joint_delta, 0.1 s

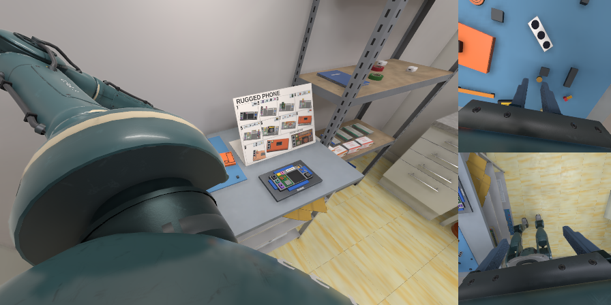R joints 121 41 -89 120 -59 97 -100, 328 -130 370, 0 0 -100, 0 -100 0, 110. L joints 54 119 -103 100 103 -44 -124, 124 619 58, 0 -1 -100, -99 13 0, 26. Torso joints 480. Base. Head 58 43. Camera 73 71 563, 39 62 -68, 85 -53 0

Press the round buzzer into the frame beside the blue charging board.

L506491474478512515476500 B500500500
